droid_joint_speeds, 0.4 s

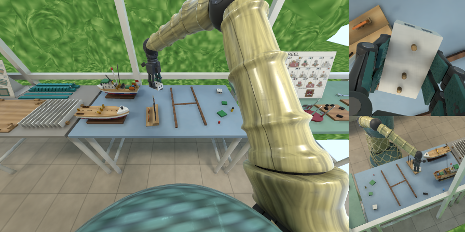R joints 128 2 30 72 -28 -64 -14, 888 -4 988, 0 0 -100, 71 -71 0, 51. Torso joints 556. Base. Camera 131 -14 1407, 70 -12 -71, -16 -99 0

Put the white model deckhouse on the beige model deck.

[-0.02, -0.22, 0.19, -0.03, -0.02, -0.01, -0.18, 0.63, 0.001, 0.000, 0.000, 0.000]
